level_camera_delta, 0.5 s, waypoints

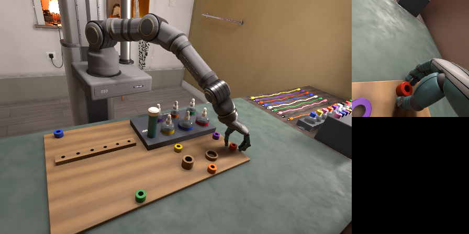R 266 413 545, 0 100 0, 97 0 -26, 35, tips 13 16 105, 18 63 105, 3 63 105. Base. Camera 1177, 7 51 86, 99 -13 0

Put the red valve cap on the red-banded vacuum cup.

R500501500500500500478t500510500i499491500m500492500 B500500500
